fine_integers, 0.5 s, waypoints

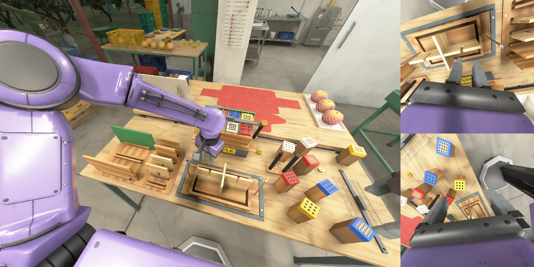R 307 -380 321, 0 1 -100, -94 35 1, 94. L 429 53 206, 0 0 -100, 44 90 0, 25. Base. Head 13 47. Camera 128 17 677, 67 15 -73, 22 -98 0
30712,-37983,32140,-17934,25752,145,9400,42942,5258,20592,7145,30558,2,2544,0,0,0,2229,8156

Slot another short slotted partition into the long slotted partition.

30696,-37944,32161,-17938,25756,124,9400,40988,17175,20996,16563,26697,89,2544,-1,0,-4,2229,8156
